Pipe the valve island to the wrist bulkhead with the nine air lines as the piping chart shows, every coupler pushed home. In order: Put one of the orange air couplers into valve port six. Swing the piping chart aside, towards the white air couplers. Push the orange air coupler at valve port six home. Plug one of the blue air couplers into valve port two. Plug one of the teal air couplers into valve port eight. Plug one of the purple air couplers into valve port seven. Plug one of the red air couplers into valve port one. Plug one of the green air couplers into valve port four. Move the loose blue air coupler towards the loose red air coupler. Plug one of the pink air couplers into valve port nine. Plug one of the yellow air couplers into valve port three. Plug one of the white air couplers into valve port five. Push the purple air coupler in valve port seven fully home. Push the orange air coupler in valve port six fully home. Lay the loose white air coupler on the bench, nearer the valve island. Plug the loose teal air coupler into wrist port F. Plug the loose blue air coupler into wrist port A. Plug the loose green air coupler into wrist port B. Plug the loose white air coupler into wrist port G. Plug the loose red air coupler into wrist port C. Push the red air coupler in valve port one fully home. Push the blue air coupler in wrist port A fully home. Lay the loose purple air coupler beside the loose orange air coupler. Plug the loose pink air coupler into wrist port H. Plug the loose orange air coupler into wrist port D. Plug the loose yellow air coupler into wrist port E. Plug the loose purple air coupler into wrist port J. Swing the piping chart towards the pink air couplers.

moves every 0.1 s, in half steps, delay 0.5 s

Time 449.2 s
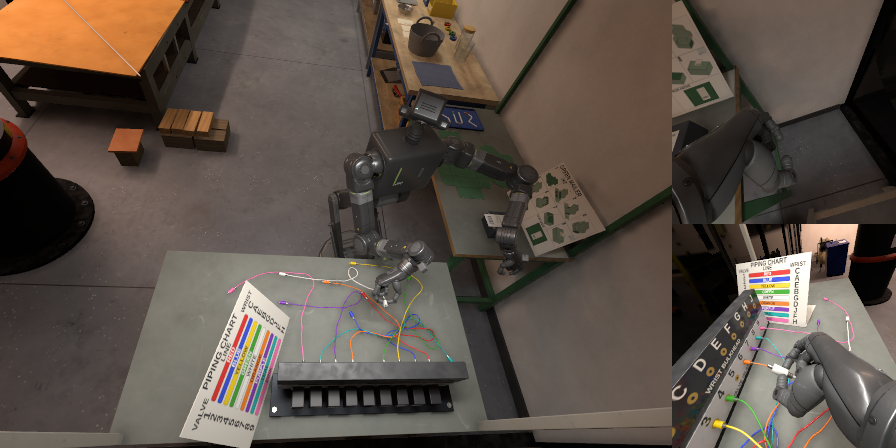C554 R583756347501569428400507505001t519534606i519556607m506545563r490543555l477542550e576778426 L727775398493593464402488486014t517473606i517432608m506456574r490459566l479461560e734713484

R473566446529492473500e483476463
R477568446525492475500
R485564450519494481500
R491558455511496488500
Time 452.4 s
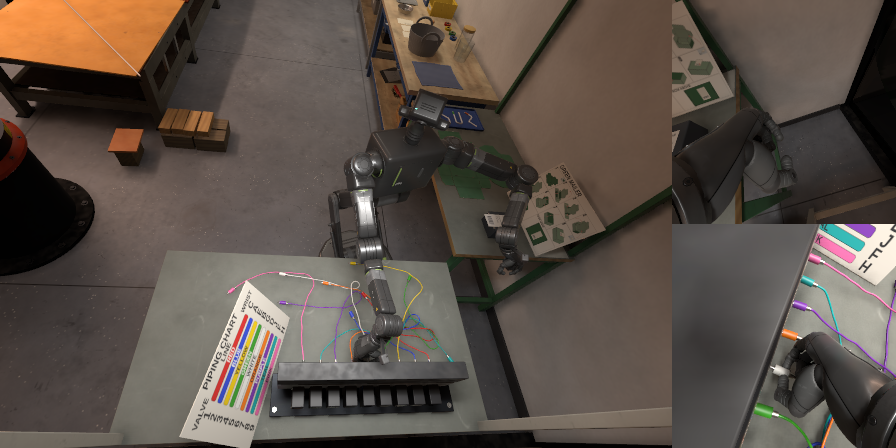C554 R577792306541585466410544502001t516534606i518557608m506545563r490543555l477542550e571752400 L727774398493593464402488486014t517473606i517432608m506456574r490459566l479461560e734713484

R496498489t504515492
hold
R501500489
hold
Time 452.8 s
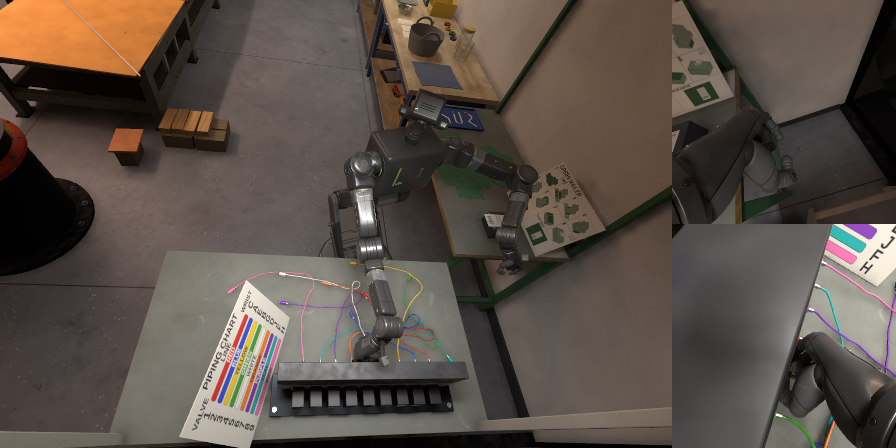C554 R577792305540585466410544502001t515535605i518557608m506545563r490543555l477542550e571750399 L727775398493593464402488486014t517473606i517432608m506456574r490459566l479461560e734714484

R501496489
hold
hold
R499496496499500498500
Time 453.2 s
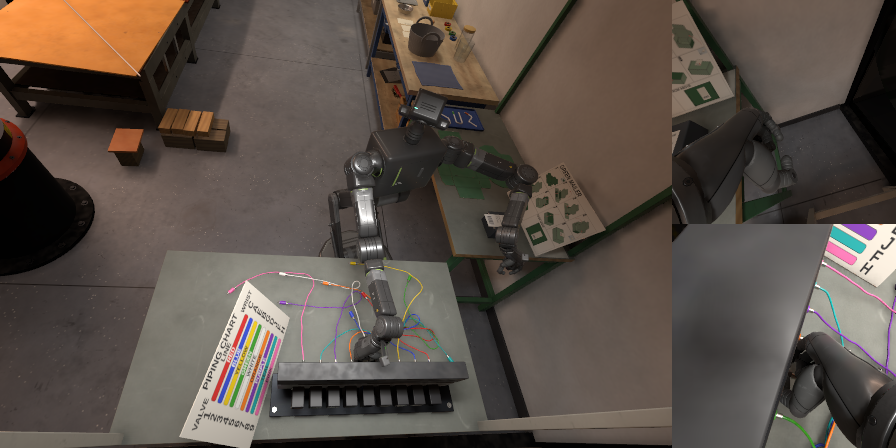C554 R577792305540585466410543502001t515535605i518557608m506545563r490543555l477542550e571750399 L727774399493593464402488486014t517473606i517432608m506456574r490459566l479461560e734714484

R499494503499504498500
R499494503500506500500
R500492500500510500500
R499492496500514500500
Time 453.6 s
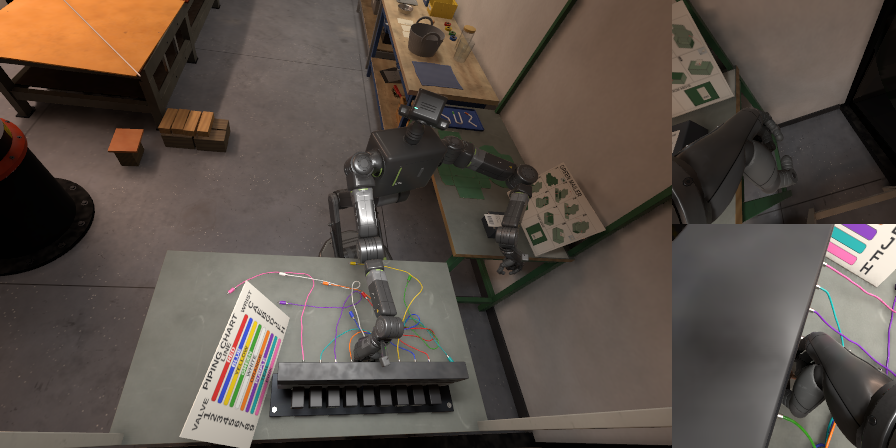C554 R577792305540585466410543502001t515535605i518557608m506545563r490543555l477542550e571749399 L727774399493593464402488486014t517473606i517432608m506456574r490459566l479461560e734714484

R498492494500516500500
R497494491498512501500
R496494489497508499500
hold
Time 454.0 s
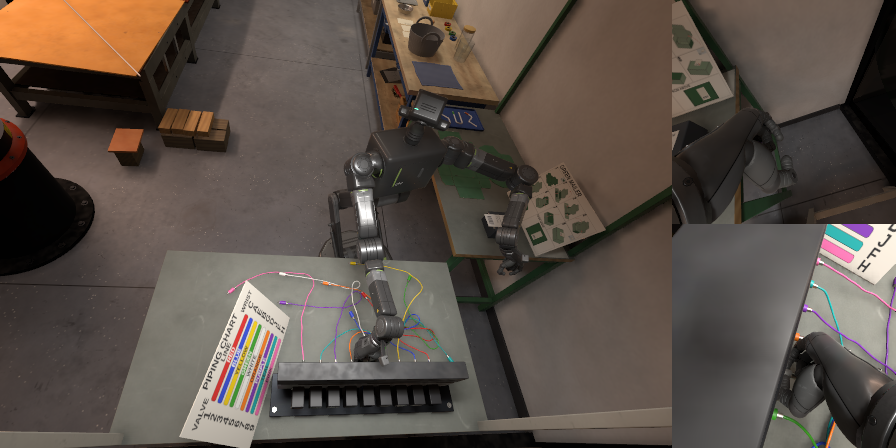C554 R577792305539585464410543505001t515535605i518557608m506545563r490543555l477542550e572751399 L727775398493593464402488486014t517473606i517432608m506456574r490459566l479461560e734714484

R496494489
Rt507515492
hold
R499494490
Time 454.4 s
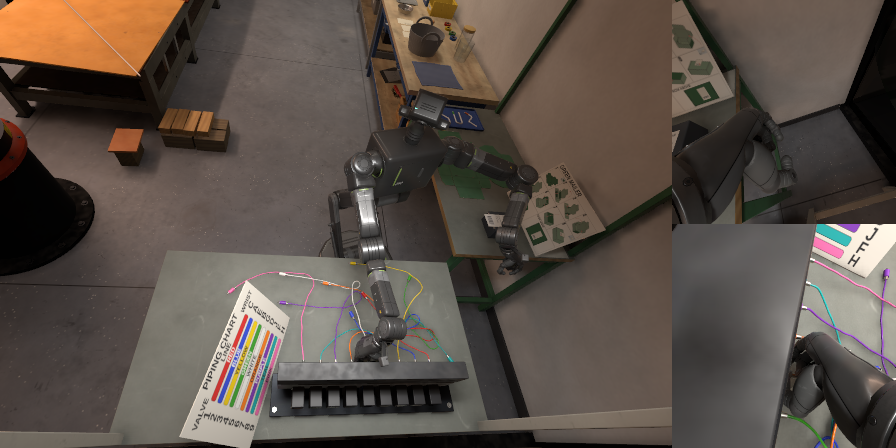C554 R577791305536585461411543513001t514535605i518557608m506545563r490543555l477542550e572748398 L727775398493593464402488486014t517473606i517432608m506456574r490459566l479461560e734714484

hold
hold
R501494489
hold
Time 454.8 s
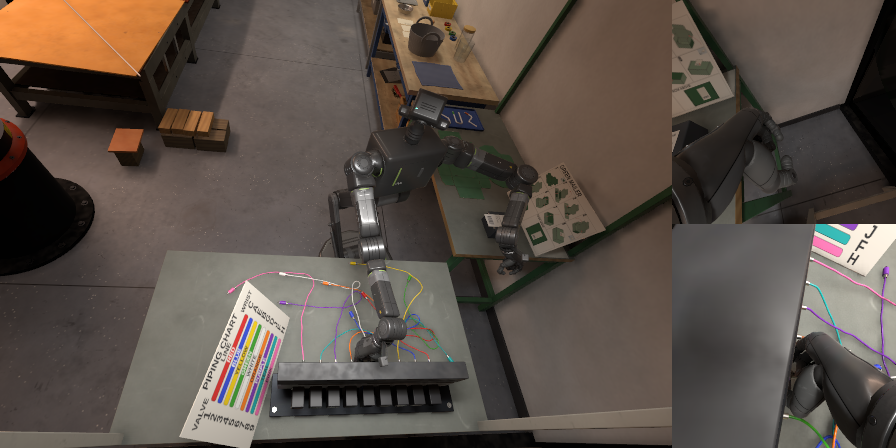C554 R577791304536585461411544514001t513535605i518557608m506545563r490543555l477542550e572747398 L727774398493593464402488486014t517473606i517432608m506456574r490459566l479461560e734714484

hold
R499494490
R497494491
hold
R496494489
hold
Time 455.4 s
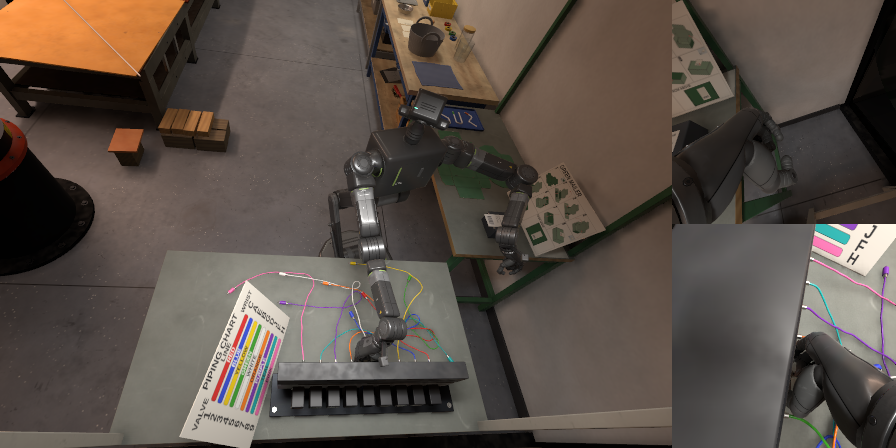C554 R577791304536585461411544514001t514535605i518557608m506545563r490543555l477542550e572747398 L727774399493593464402488486014t517473606i517432608m506456574r490459566l479461560e734714484

hold
Rt508515492
hold
hold
Rt505515492
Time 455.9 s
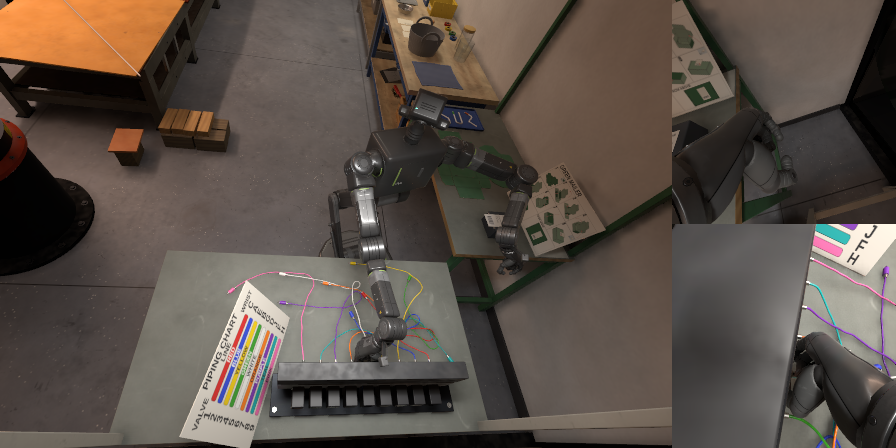C554 R577791304536585461411544514001t514535605i518557608m506545563r490543555l477542550e572747398 L727774399493593464402488486014t517473606i517432608m506456574r490459566l479461560e734714484

R497492491
R496492489
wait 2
R499494492500498500500
R498496501500486500500
R497496510498474501500
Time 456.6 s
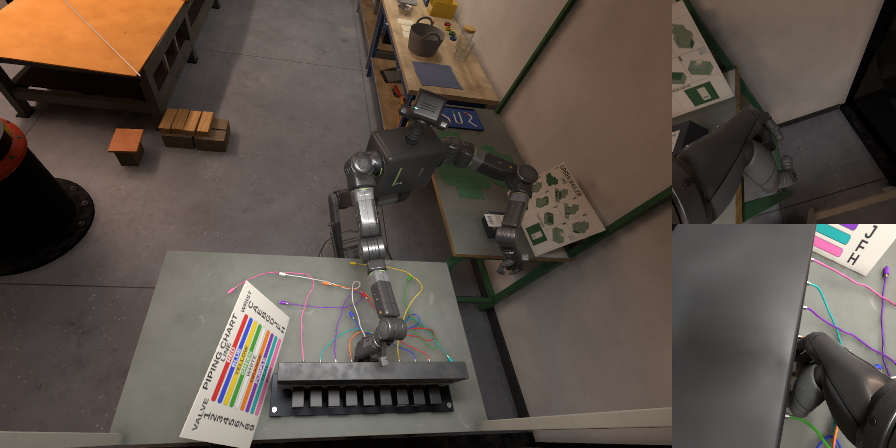C554 R577791304536585461411544514001t514535605i518557608m506545563r490543555l477542550e572747398 L727774398493593464402488486014t517473606i517432608m506456574r490459566l479461560e734714484

R498498511498476501500
R499498509500486500500
Rt503512494i503488493
Rt502513493i503487492
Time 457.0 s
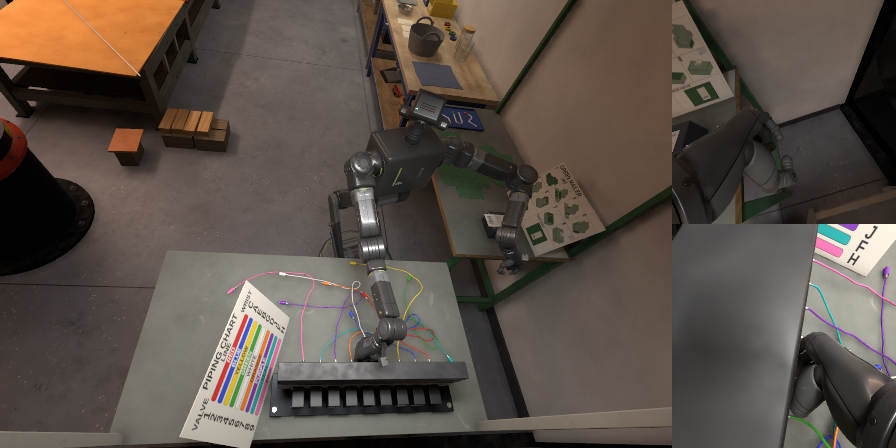C554 R577791304536585461411544514001t513535605i518557608m506545563r490543555l477542550e572746397 L727775398493593464402488486014t517473606i517432608m506456574r490459566l479461560e734714484

Rt502514492i503485491
Rt502516491i503484490
hold
Ri503484490
